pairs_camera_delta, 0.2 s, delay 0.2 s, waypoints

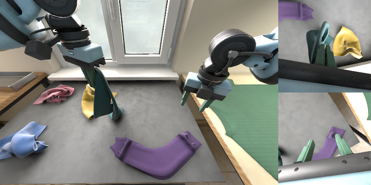R 206 49 358, 0 73 68, 89 31 -33, 56. L -150 -30 308, -1 73 68, -87 -34 36, 3. Base. Head 0 43. Camera 609, 0 -73 -68

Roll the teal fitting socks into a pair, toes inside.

R: position x=+0 y=+0 z=+0 rotation rx=-0.3 ry=+0.1 rz=+0.1 | L: position x=+16 y=-21 z=-7 rotation rx=+0.2 ry=+11.4 rz=+10.5 grip=+1 | base forward=-1 left=+0 turn_left=+0.0
